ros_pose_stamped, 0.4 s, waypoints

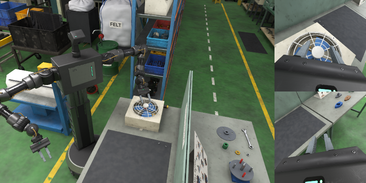R 536 -469 238, 82 7 -57, 9 -100 0, 26. L 410 455 192, 79 -22 -58, -26 -96 0, 66. Base. Camera 1466 -517 1363, -62 51 -60, 61 79 4
right_pose: {position: {x: 0.5357, y: -0.4686, z: 0.2380}, orientation: {x: -0.886, y: -0.038, z: -0.462, w: 0.019}}
right_gripper: {position: 0.0259}
left_pose: {position: {x: 0.4097, y: 0.4553, z: 0.1924}, orientation: {x: 0.880, y: -0.117, z: 0.456, w: 0.062}}
left_gripper: {position: 0.0658}
base: {forward: 0.0000, left: 0.0000, turn_left: 0.000}

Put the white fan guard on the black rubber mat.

right_pose: {position: {x: 0.5358, y: -0.4687, z: 0.2379}, orientation: {x: -0.886, y: -0.038, z: -0.462, w: 0.019}}
left_pose: {position: {x: 0.4085, y: 0.4558, z: 0.1519}, orientation: {x: 0.880, y: -0.117, z: 0.456, w: 0.062}}
base: {forward: -0.0001, left: 0.0000, turn_left: 0.000}
